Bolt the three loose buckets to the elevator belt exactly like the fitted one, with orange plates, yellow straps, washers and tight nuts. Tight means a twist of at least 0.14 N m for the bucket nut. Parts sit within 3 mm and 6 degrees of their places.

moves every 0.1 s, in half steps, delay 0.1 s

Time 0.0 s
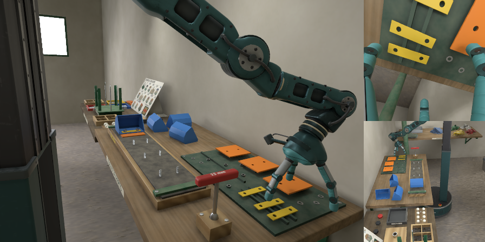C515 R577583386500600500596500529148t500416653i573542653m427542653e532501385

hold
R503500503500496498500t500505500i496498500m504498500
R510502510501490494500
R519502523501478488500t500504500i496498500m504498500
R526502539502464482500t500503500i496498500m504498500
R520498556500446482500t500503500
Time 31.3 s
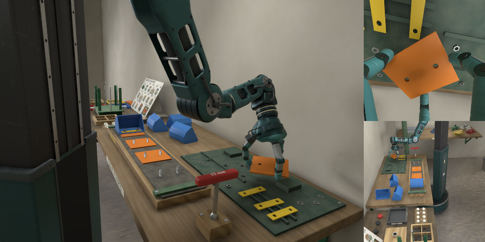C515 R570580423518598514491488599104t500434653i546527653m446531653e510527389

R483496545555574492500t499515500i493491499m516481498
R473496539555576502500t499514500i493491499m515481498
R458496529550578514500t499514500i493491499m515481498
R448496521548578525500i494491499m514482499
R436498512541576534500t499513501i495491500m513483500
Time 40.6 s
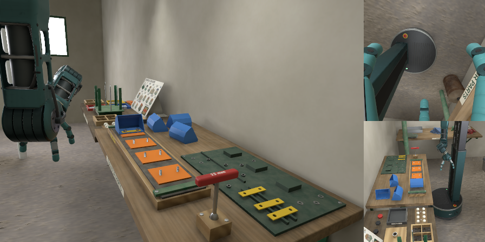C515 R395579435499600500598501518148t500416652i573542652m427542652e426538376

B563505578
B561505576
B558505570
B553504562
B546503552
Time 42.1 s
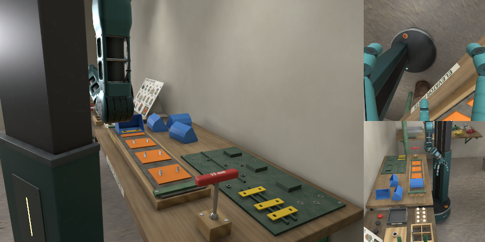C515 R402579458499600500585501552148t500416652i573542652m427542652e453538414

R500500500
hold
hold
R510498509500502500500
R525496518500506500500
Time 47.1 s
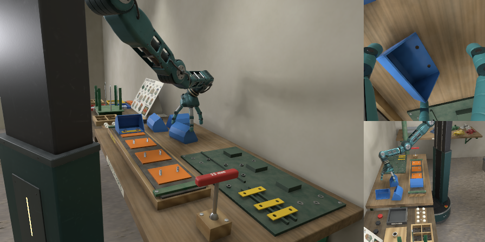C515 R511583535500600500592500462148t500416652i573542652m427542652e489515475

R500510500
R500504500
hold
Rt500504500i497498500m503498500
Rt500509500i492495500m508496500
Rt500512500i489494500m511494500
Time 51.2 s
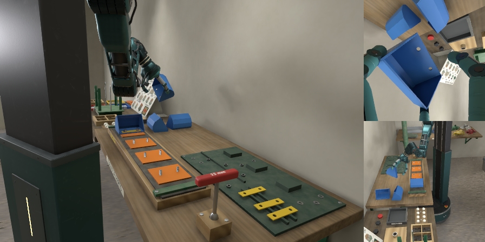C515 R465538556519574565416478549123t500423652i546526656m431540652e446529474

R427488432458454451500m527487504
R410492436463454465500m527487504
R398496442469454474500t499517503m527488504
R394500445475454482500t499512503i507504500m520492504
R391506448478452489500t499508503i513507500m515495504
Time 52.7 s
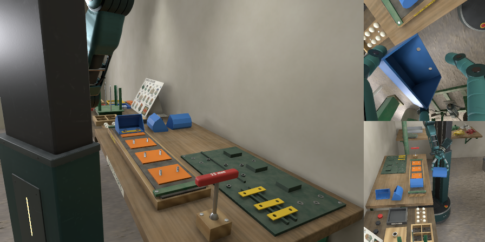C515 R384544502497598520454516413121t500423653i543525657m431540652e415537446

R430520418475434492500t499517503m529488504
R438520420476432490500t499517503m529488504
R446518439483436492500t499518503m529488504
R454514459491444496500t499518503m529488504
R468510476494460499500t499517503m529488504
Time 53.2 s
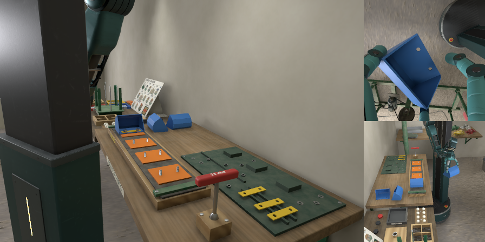C515 R368550483500600501513501401121t500423653i543525657m431540652e412537441

R480508489498476500500t499517503m529488504
R491506496500490502500t499517503m529488504
Rt499517503m529488504
R502498500500500502500t499517503m529489504
Rt499517503m529489504
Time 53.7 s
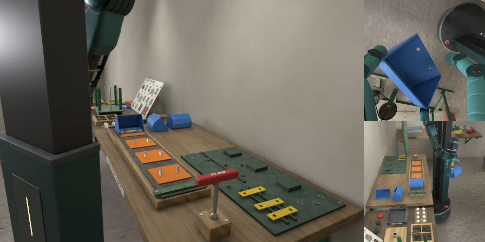C515 R365551481500600500524500403121t500423653i543525657m431540652e412537440

Rt499517503m529489504 B500500499
Rt499517503m529489504 B495500492
Rt499517503m529489504 B485500479
Rt499517503m529489504 B474501466
R497498493t499517503m530489504 B464501459
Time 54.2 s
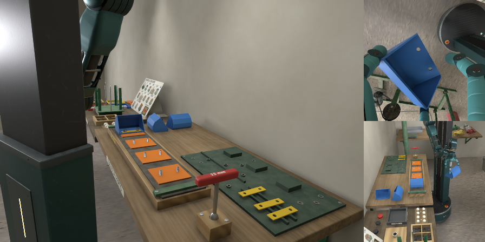C515 R368551483499600499518500402121t500423653i543525657m431540652e413537439

R495498493t499517503m530489504 B457501451
Rt499517503m530489504 B452501442
Rt499517503m530489504 B450502436
R502500502t499517503m530489504 B450502433
Rt499517503m530489504 B453502436
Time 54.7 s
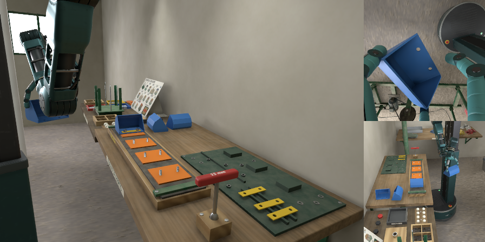C515 R373551477499600500493500400121t500422653i543525657m431540652e405537423

Rt499517503m530489504 B458501442
Rt499517503m530489504 B465501452
Rt499517503m530489504 B474500463
Rt499517503m530490504 B484500478
R503500505500500500500t499517503m530490504 B496499490
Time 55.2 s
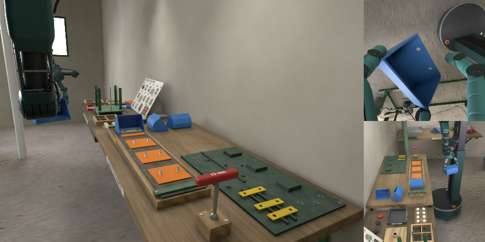C515 R375551472500600500477500403121t500422653i543525657m431540652e399537415

Rt499517503m530490504 B510499487
R503500503t499517503m530490504 B525499472
R509500504t499517503m530490504 B538498453
Rt498517503m530490504 B549496440
Rt498517503m530490504 B556496434
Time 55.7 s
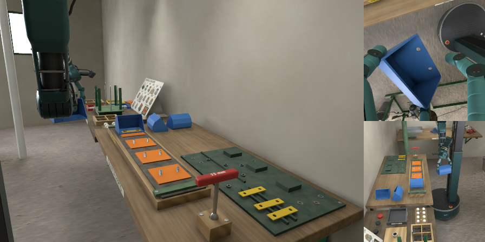C515 R401551482500600500465500406121t500423653i543525657m431540652e417537421

Rt498517503m531490504 B558496436
Rt498517503m531490504 B555496439
Rt498517503m531490504 B548496447
Rt498517503m531490504 B537497461
Rt498517503m531490504 B522498478
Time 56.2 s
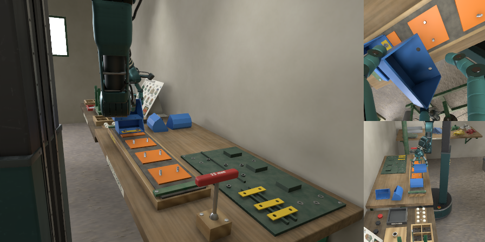C515 R449551492499600500447500415121t500422653i543525657m431540652e448537428

R490498498t498517503m531490504 B508499494
Rt498517503m531490504
Rt498517503m531490504
Rt498517503m531490504
Rt498517503m531491504
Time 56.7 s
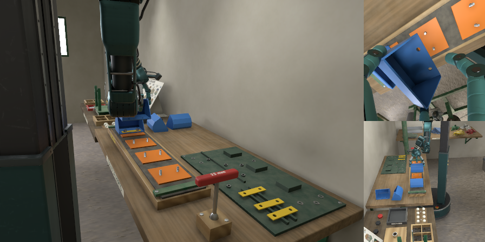C515 R453551492500600500445500416121t500422653i543525657m431540652e455537429

Rt498517503m531491504
Rt498517503m531491504
Rt498517503m531491504
Rt498517503m531491504
Rt498517503m531491504
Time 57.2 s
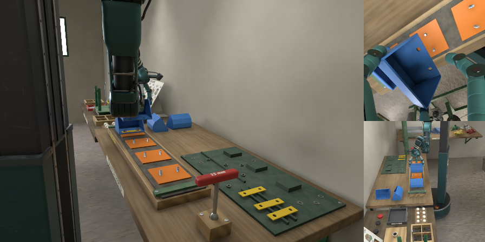C515 R454551492500600500445500416121t500422653i543525657m431540652e455537429

R502502500t498517503m531491504 B500500500
R504510499t498517503m531491504
R502522498t498517503m531491504
R502538498t498517503m532491504
R504552499t498517503m532491504
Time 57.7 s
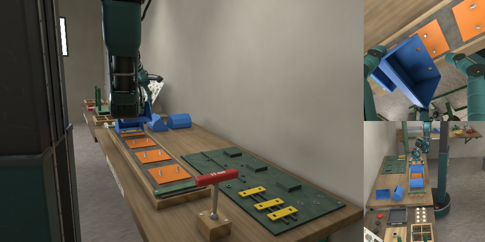C515 R454554492500600500445500416121t500422653i543525657m431540652e456538428

R506558499500498500500t498517503m532491504
R506552499t498517503m532491504
R504538499t498517503m532491504
R502522498t498517503m532491504
Rt498517503m532491504
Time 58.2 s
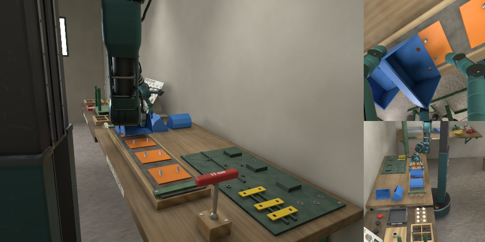C515 R456568492500600500446500416121t500422653i543525657m431540652e458542420

Rt498517503m532491504
Rt498517503m532492504
R500500500t498517503m532492504
R503500497t498517503m532492504
R509502488498498498500t498517503m532492504
R513504480t498517503m532492504
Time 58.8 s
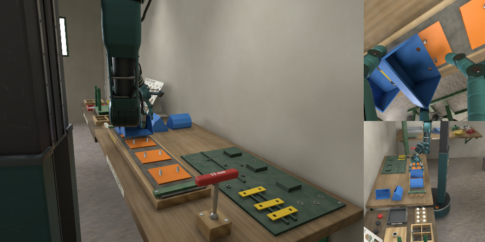C515 R456568491500600500446500416121t500422653i543525657m431540652e458542420

R512508482498498498500t498517503m532492504
R509512488t498517503m532492504
R505514495t498517503m532492504
R500516498t498517503m532492504
R500516500t498517503m532492504
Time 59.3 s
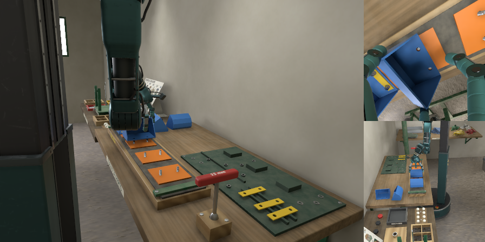C515 R458571488502600499447500415121t500422653i543525657m431540652e459544416

R500512500t498517503m532492504
Rt498517503m533492504
Rt498517503m533492504
Rt498517503m533492504
Rt498516503m533492504
R500502500t498516503m533492504
R500510500t498516503m533492504
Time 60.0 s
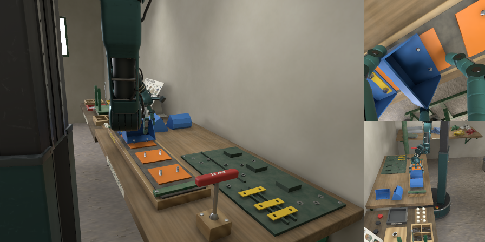C515 R458573488502600499447500415121t500422653i543525657m431540652e460544415

R500514498t498517503m533492504
Rt498516503m533492504
Rt498516503m533492504
Rt498516503m533492504
Rt498517503m533493504
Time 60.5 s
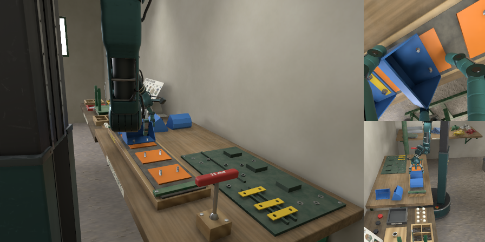C515 R458575488501600499447500415121t500422653i543525657m431540652e460544414

Rt498515503m528492504
R500504500t498511503i506503500m524494504
Rt499505503i516509500m512497504
Rt499498501i525514497m501501502
Rt500498500i524514495m496502500
R498504502498500500500t500498500
Rt500498500
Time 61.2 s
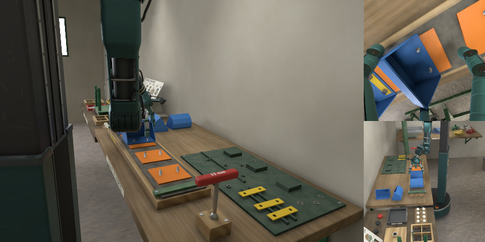C515 R459575488501600499447500415146t500418653i568540654m428542652e460544414

hold
Rt500498500
R500496498t500499500
R502484500
R502470500500502500500t500505500i496498500m504498500
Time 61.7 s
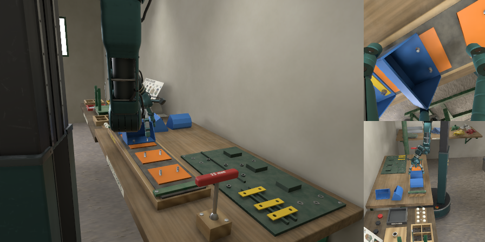C515 R458575488501600499447499415148t500415653i573542652m427542652e460544415

R504454501501506504500t500510500i491495500m509495500
R510444500504518511500t500512500i489494500m510494500
R528452496510542527500t500510500i490494500m499501500
R543466491515562540500t500507500i490494500
R554478490518572545500t500505500i490494500
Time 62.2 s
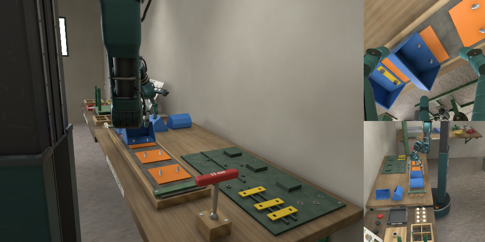C515 R461564488491600503434497425128t500428653i561535653m435537653e461543418

R560482489520578548500t500505500i490494500
R562484490520580546500t500506500i490494500
R566486490521580544500t500507500i490494500
R570488489521578542500t500506500i490494500
R575490486521578542500t500505500i490494500
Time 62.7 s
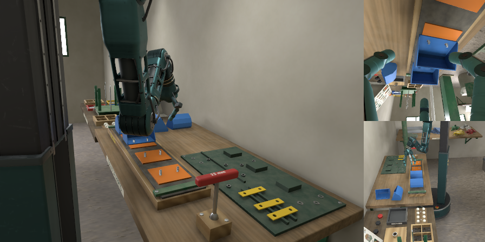C515 R476558486465585540406469483114t500438653i546527653m430541652e470546410

R576490482522578540500t500504500i490494500
R579490479522578538500t500505500i490494500
R581492476520578537500t500505500i496497500
R584492472520578537500t500505500i495497500
R586494466521578535500t500505500
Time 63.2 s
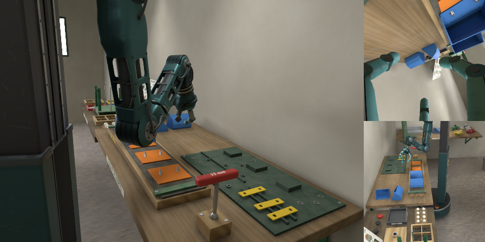C515 R498555482481561577433435535099t500445653i532519653m430541652e471548398

R585496462521576535500t500505500
R584500456521576534500t500507500
R585500452519576533500t500511500
R582502447519574533500t500512500
R578504444522574532500t500505500i499499500m502499501
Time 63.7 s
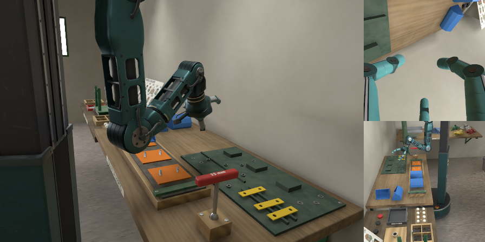C515 R522554471525545586492413548090t500456653i529517653m430541652e468549390

R575508439522574532500t500504498i493496498m511494502
R572510434519572533500t500504500i499500500m503498500
R569512430519572533500t500505500i501501500m505497499
R566512427522574532500m506496499
R562516426522574532500m509495499
